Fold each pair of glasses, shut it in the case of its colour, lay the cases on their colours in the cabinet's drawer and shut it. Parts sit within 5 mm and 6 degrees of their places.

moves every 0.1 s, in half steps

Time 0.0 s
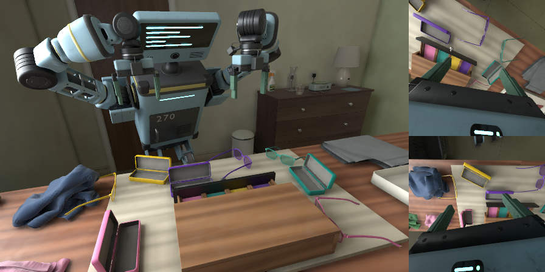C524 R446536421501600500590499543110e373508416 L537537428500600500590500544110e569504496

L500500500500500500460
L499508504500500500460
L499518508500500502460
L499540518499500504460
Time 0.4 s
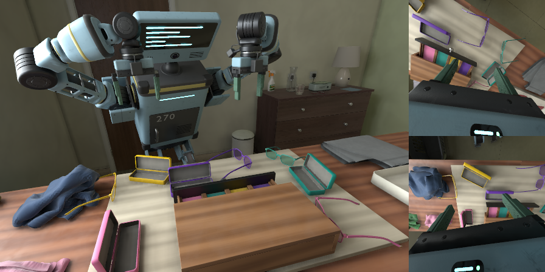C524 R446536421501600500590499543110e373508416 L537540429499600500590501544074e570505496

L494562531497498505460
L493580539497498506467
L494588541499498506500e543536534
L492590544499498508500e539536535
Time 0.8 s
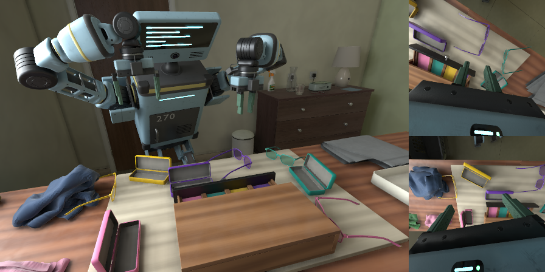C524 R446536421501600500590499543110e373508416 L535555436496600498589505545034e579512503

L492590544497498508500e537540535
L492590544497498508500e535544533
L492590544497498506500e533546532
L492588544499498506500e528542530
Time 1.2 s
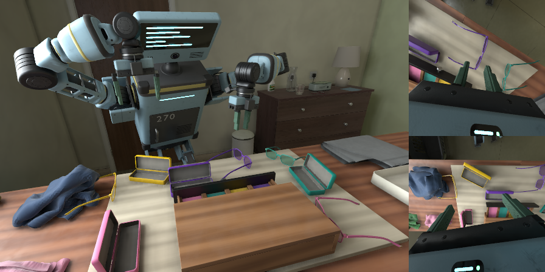C524 R446536421501600500590499543110e373508416 L533577447490599495588511547034e586521510

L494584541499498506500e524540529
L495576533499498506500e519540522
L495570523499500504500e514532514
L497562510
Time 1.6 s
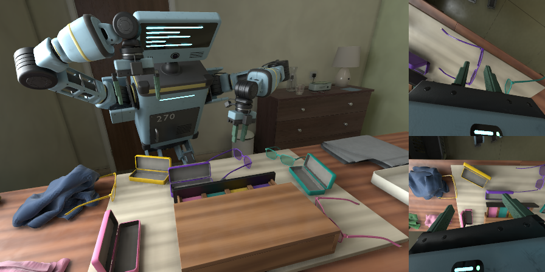C524 R446536421501600500590499543110e373508416 L532593453486599494587515547034e590529514

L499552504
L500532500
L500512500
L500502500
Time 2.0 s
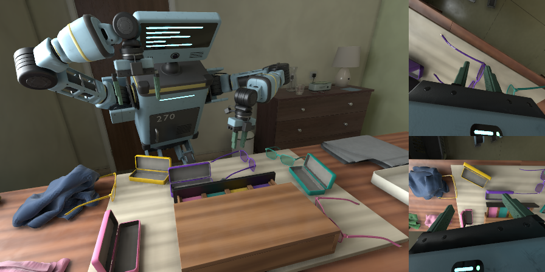C524 R446536421501600500590499543110e373508416 L532599453486599494587515547034e591533514

hold
hold
L500476500
L504454497
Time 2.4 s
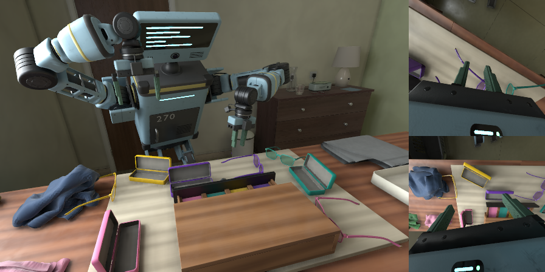C524 R446536421501600500590499543110e373508416 L532598453486599494587515547034e591532514

L514454488500508500500
L527468476500516500500
L543484462500526502500
L552498454500534500500e496504486
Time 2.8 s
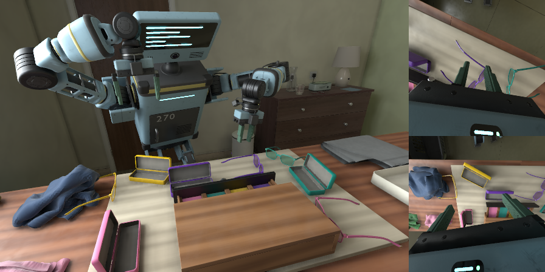C524 R446536421501600500590499543110e373508416 L538590448485599496592515537034e590531514

L545518461500528500500e496506484
L529534474500518500500
L514542488500510500500
L505540495
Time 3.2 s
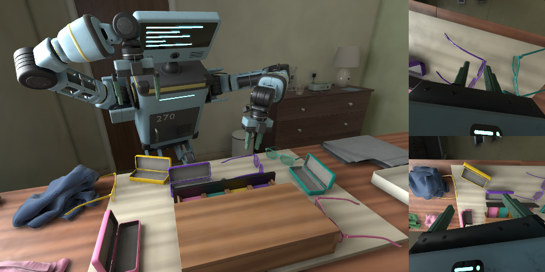C524 R446536421501600500590499543110e373507416 L545597442485599498596515522034e590533511

L500524500
hold
L500500500
hold
L500496500
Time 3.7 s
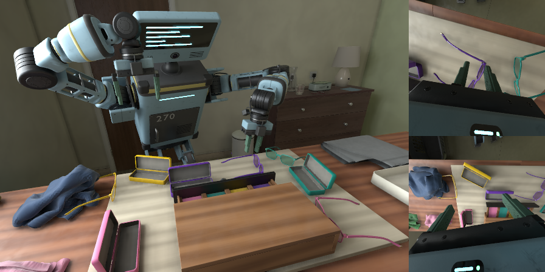C524 R446536421501600500590499543110e373507416 L545599442485599498596515522034e590535511

L500480500
L502462498
L512456484500510500500
L522468471500518500500
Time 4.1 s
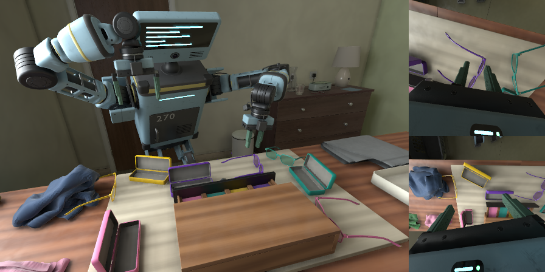C524 R446536421501600500590499543110e373507416 L545594442485599498596515521034e590533511

L522500471500518500500
L516532482500512500500
L507542493500506500500
L502536498e499510496
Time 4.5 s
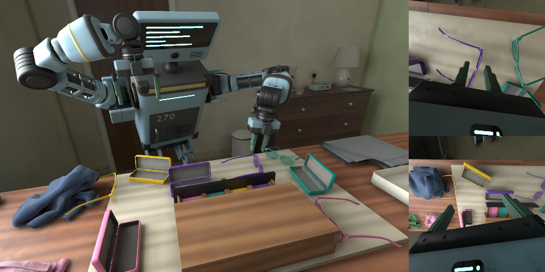C524 R446536421501600500590499543110e373507416 L549596437484599500598516510034e589535508

L500520498
hold
L500500500
hold
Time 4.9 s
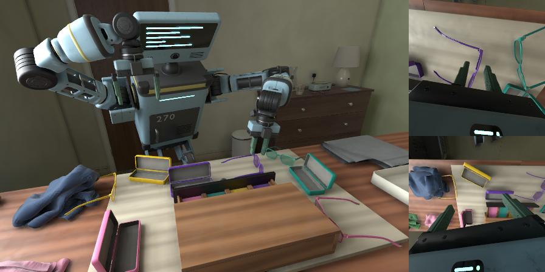C524 R446536421501600500590499543110e373508416 L549599436484599500598516510034e589536507

hold
hold
L500512500500500500486
L498524502
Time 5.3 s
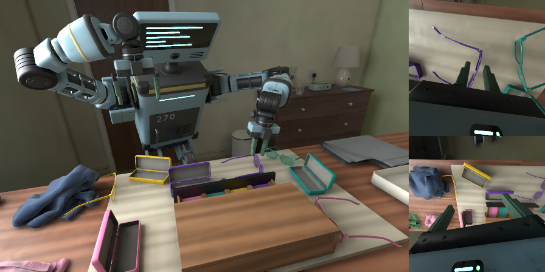C524 R446536421501600500590499543110e373508416 L549600437484599500598516510030e589536507

L498532502
L500532500
L500528500
L500520500
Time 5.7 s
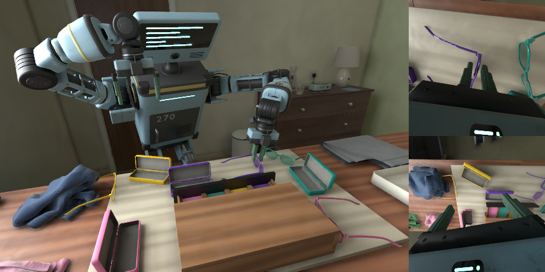C524 R446536421501600500590499543110e373508416 L549606437484599500598515510020e589539507

L500512500
L500504500
hold
hold
L500500500500498500494
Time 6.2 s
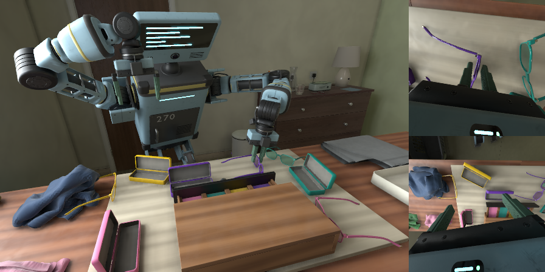C524 R446536421501600500590499543110e373508416 L549608437484599500598516510020e589540507

hold
hold
L500500500500500500495
hold
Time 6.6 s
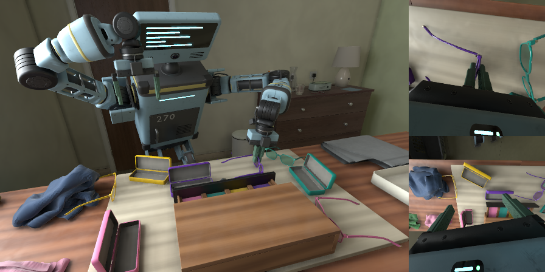C524 R446536421501600500590499543110e373508416 L549608437484599500598516511008e589540507

L500500500500500500497
hold
L500500500500500500497
hold
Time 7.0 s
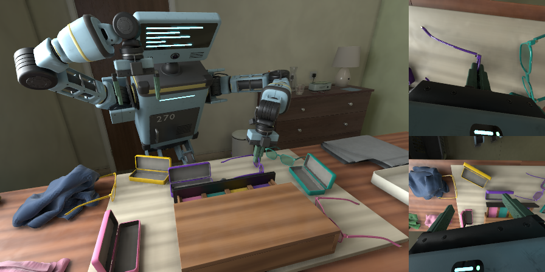C524 R446536421501600500590499543110e373508416 L549608437484599500598516511003e589540507

hold
R502502500500504498494 L500492500500500500504
R506504501501514496500 L500478500
R514506502505530493494 L500454500
R525510503510548488500 L500426500e497462505
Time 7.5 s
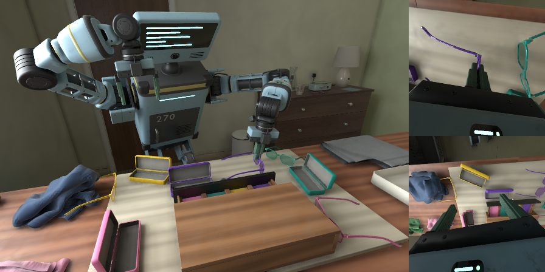C524 R447537421504600501594496533099e373508416 L549603437484599500598515511003e589538507

R531512504512560486494e499514492 L500410498500498500500
R533514505516566486500 L495408497502492500500
R535516505518568485494e500524488 L489426493505476503500
R535514505520568487500e498524488 L480444489505456505500
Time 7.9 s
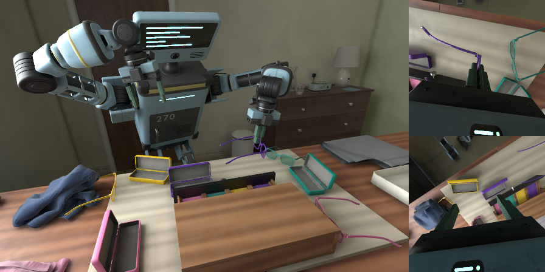C524 R455540422516598508598485485087e373511415 L548585436484599499597516519003e588530508

R535514503522566487494e497518492 L474466487507442507500
R537514503525566488500e497518492 L469478484507434509500
R535512505529566490494e501524490 L469482482509430509500
R535514505531566492500 L469484482510430511500
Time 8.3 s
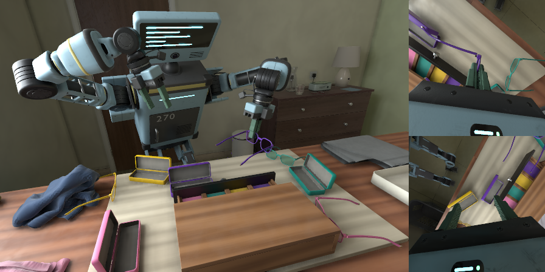C524 R462543423530594515577485438075e373516412 L542579433479598496576519562003e586526506

R535514503533564493494 L469482484510430511500e491482493
R535512505535564493500 L468482484512430512500e489478491
R533512505536562495497 L468482484514430514500e489480491
R533514503538560497500 L467482482514430514500e489482491
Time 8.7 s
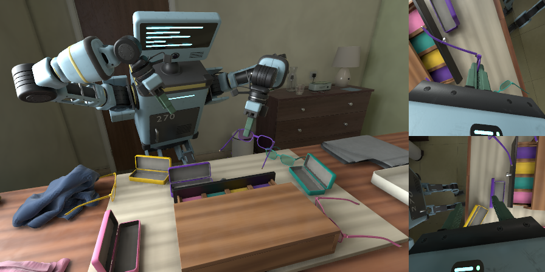C524 R470546424543588521539503408066e372518412 L535575429473596492533517593003e583522504

R535512503542560496500 L469482482516430514500e488484490
R535512505544558498500 L469482484516430514500e486480490
R535512505544556500500 L469482484516432514500
R535512505546554500500 L469482484518432516500
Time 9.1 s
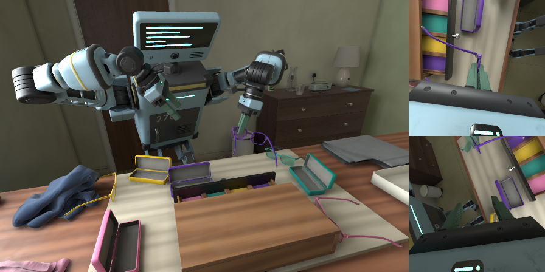C524 R477548425555579527498533406066e372520411 L528571426468594488481506598003e581518502

R533510505549554501500 L469482482519432518500
R533510503551552503500 L468482484521432517500e485478492
R535512503553550503500 L468482484521432517500e483474492
R535512503555548502500 L469482482521434519500e481474493
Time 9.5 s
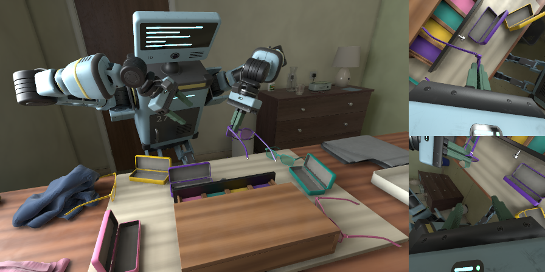C524 R485551426565569532465565432066e373521410 L521567422463592485437487576003e577513500

R531510504553542503500 L469482484523434519500e483478492
R527508502547536505500 L469482484525434519500e481478491
R521506503535526503500 L469480484525436521500e481476493
R512504502520516501500 L469482484525436523500e486490490
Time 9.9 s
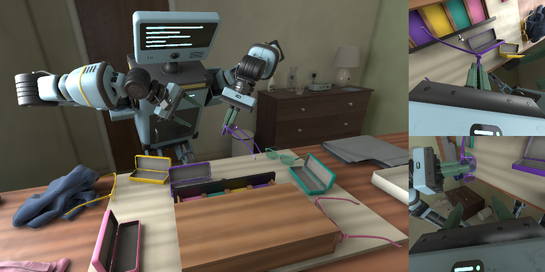C524 R490552426572560536450580467066e374523409 L516564419458589482414468540003e573508498

R504500499510508501500 L469482482525436521500e491496491
R500500500 L468482484527436522500
L469480484527438522500e486492490
R500500500 L471482484527442522500e488496490
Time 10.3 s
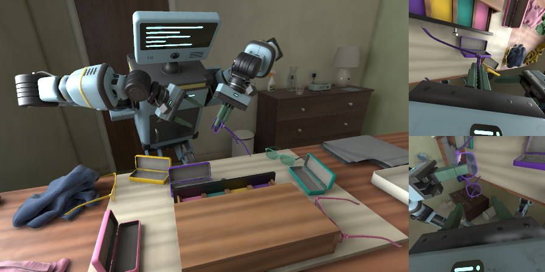C524 R491553426574557536448582475066e374523409 L508559415453585477416449484003e571507496

L476488487523452519500e488496490
L483490492516468514500
L491494495509482507500
L496498499505492503500
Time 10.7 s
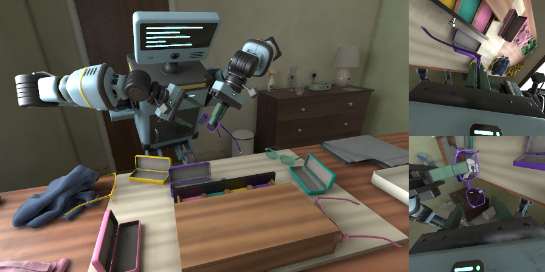C524 R491553426574557536448582475066e374523409 L504557413450583475429444456003e569506494

L500500500
hold
hold
R509506505
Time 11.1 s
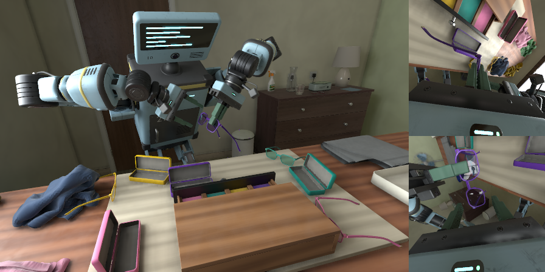C524 R491553426574557536448582475066e374523409 L504557413450583475430444455003e569506494

R518512510
R524516511502500500500
R526516511
R519514507
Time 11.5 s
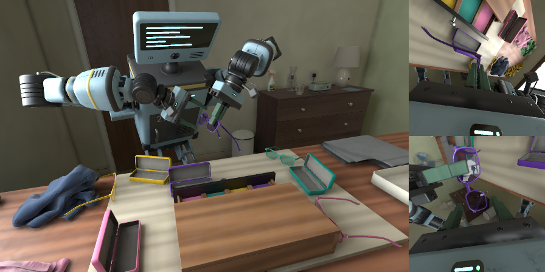C524 R496556428574557536449582476066e379523408 L504557413450583475430444455003e569506494

R511508507
R505502503
hold
R500500500
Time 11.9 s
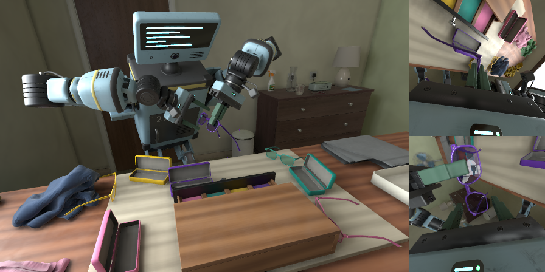C524 R497557429574557536449582476066e380523407 L504557413450583475430444455003e569506494

R500500500500500500475e500494502
Re500494502
hold
hold
